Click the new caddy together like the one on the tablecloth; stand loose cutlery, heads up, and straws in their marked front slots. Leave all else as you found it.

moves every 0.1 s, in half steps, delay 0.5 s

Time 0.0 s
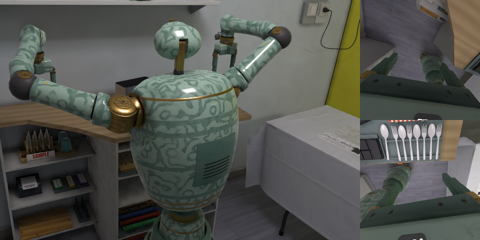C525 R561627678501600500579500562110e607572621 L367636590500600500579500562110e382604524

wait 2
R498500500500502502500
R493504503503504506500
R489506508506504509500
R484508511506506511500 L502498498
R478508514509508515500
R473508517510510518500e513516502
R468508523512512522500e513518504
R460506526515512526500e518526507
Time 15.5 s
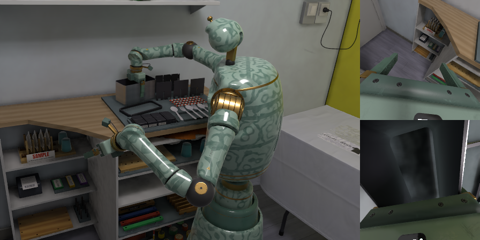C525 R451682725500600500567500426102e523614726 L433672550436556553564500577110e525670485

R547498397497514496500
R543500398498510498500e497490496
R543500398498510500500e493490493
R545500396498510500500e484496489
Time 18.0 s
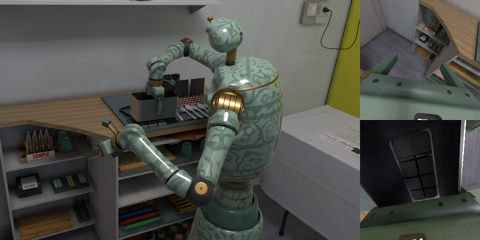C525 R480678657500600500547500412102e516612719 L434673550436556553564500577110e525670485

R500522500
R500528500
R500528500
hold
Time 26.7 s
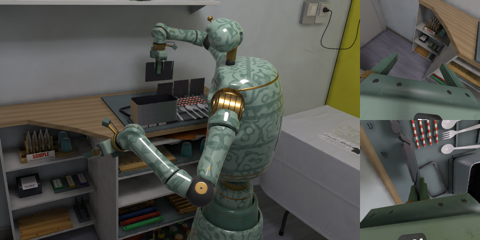C525 R481650711501600501546500411003e548605736 L434672550436556553564500577110e525669484

R494496395
R494496395
R493496402
R493496412
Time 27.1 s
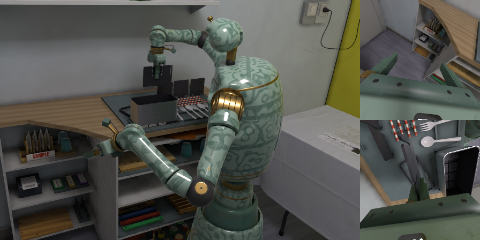C525 R479648688501600501546500411003e537602731 L434672550436556553564500577110e525669484

R497498431e460490463
R497498454
R498498478
hold
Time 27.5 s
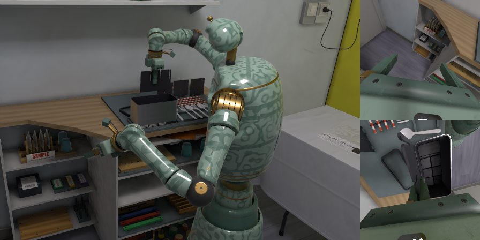C525 R478648666501600501546500411003e523600722 L434673550436556553564500577110e525669484

hold
hold
hold
hold
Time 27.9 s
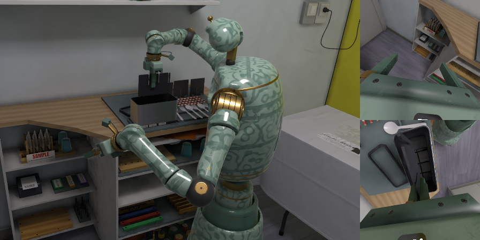C525 R477647656501600500546500411003e517598716 L434672550436556553564500577110e525669485

hold
R491504494502500500500
R481512487502498500500
R484522489
R493532495
R500536500
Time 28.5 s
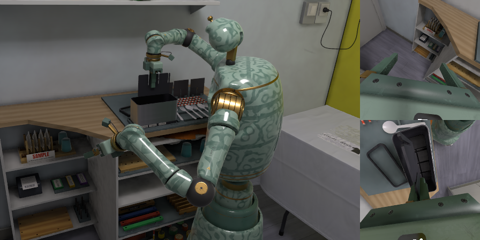C525 R477647656501600500546500411003e517598716 L434673550436556553564500577110e525669485

R500538500
R500546498
R498556498
R500560500
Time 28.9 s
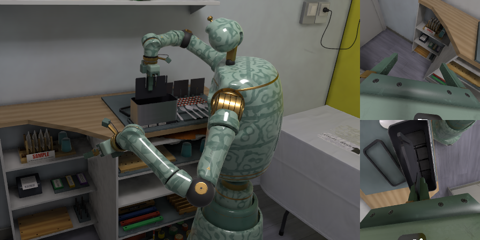C525 R474652654501600501547500411003e513600714 L433673550436556553564500577110e525669485

R500560500
R500552500
R500540500
R500528500
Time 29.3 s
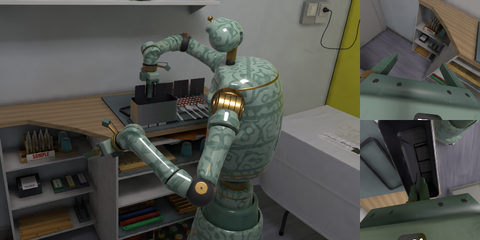C525 R474663653501600501547500411003e512606714 L434673550436556553564500577110e525669485

R500522500
R500518500
R502518500
hold
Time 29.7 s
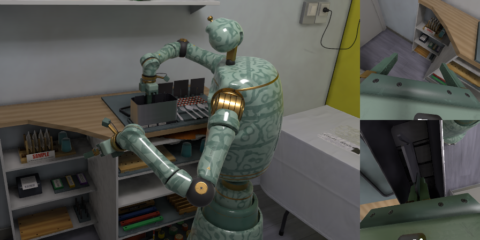C525 R473674653501600501546500411003e511612714 L434673550436556553564500577110e525669485

hold
hold
R500498500500500500500
hold
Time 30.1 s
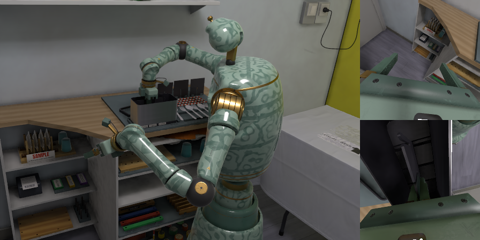C525 R473679653501600501546500411003e510615714 L434672550436556553564500577110e525669485

hold
hold
R502500500500500500519
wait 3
R500492500
R502478500
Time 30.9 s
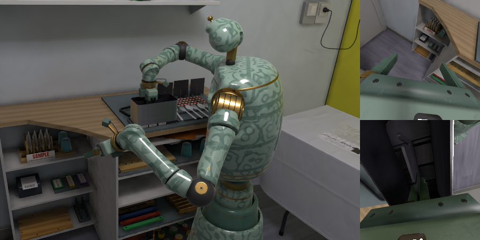C525 R473679653501600501546501411013e510615714 L434672550436556553564500577110e525669485

R502458500
R502434500
R502420500
R503422504
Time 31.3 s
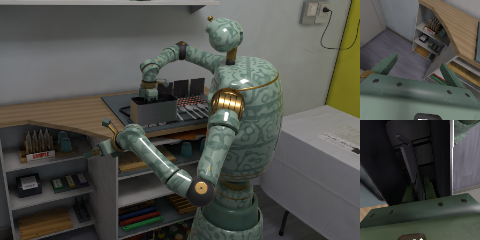C525 R473679653501600501546501411022e510615714 L434673550436556553564500577110e525669485

R506436511
R513456524
R522478543
R531494565
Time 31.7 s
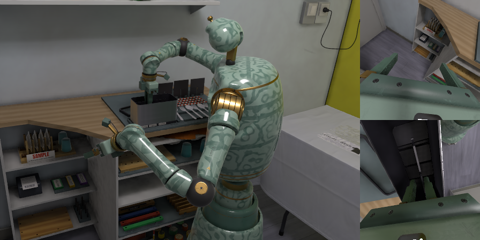C525 R473666653501600501546501411022e512608714 L434672550436556553564500577110e525669485

R538504580500500500525
R541508588
R544508589500500500500
R544508591
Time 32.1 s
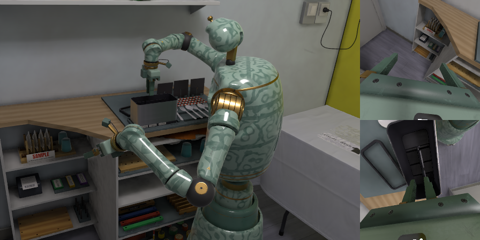C525 R476656659501600501546501411022e517603718 L433673550436556553564500577110e525669485

R544508591
R544508591
R542508592
R542508592500500500500
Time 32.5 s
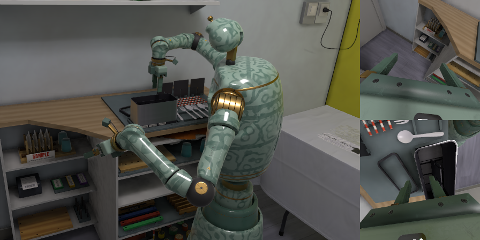C525 R485657677500600501547500411047e534606730 L434672550436556553564500577110e525669485

R542506590
R541506586
R534506573502502500500
R524506552
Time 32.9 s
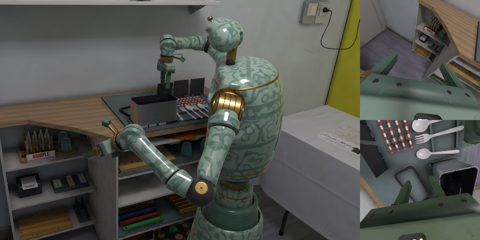C525 R494659697500600500547500412047e553611738 L434672550436556553564500577110e525669485

R515502534
R507500515
hold
hold
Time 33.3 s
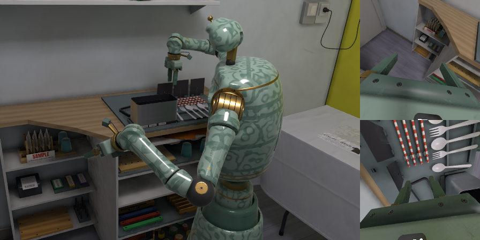C525 R502660716499600500546500411047e570619740 L434672550436556553564500577110e525669485

hold
hold
hold
hold
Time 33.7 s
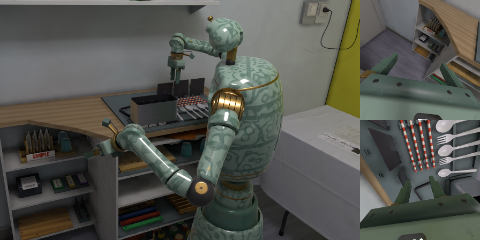C525 R504661720500600500546500411047e573620740 L434672550436556553564500577110e525669485

R493500516
R486500531
R477500547500498498500
R471502559
R472512554
R479526541500500500500
R488544525
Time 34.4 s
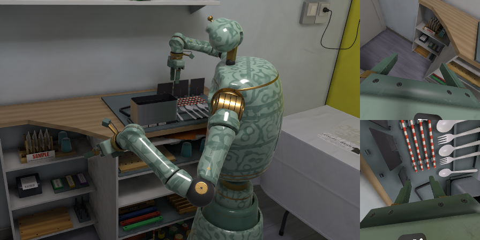C525 R503661722500600500546500411047e572620740 L434672550436556553564500577110e525669485

R494558511
R497564505
R500564502
R502554500
